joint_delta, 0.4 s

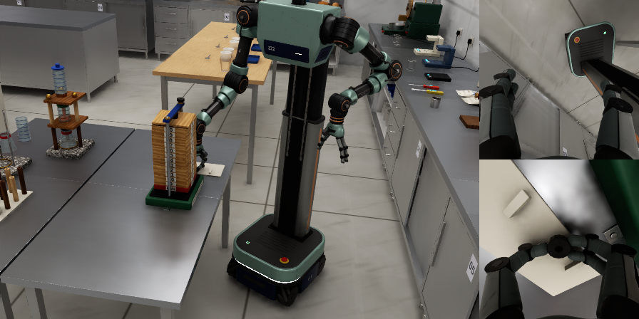R joints 0 7 65 8 -65 4, 375 -300 10, 0 0 -100, 99 -13 0, 25, tips 0 -23 130, 12 19 131, -12 19 130. L joints -59 23 137 12 -77 92, 124 281 207, 0 0 -100, -27 -96 0, 126, tips 0 75 145, 12 -74 147, -12 -74 147. Torso joints 891. Base. Camera 1858 1012 1085, -73 -52 -45, -60 80 4

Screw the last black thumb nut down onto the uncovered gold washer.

R500500500500500500497t500502499i500497499m500498500
